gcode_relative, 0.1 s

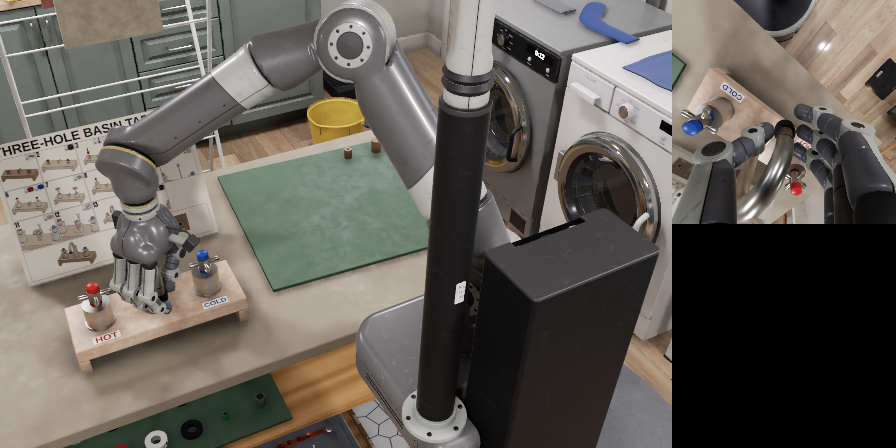R 419 419 170, 0 0 -100, -58 81 0, 29, tips 0 -25 175, 30 21 177, 0 27 179, -30 22 177. Base. Camera -586 558 1054, 71 -35 -61, -45 -89 -2

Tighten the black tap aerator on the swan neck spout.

G91 G1 X-0.3 Y-0.1 Z0.8 A-0.1 B0.0 C-11.1 S29.6
M100 (middle) 0.0 -1.7 0.1
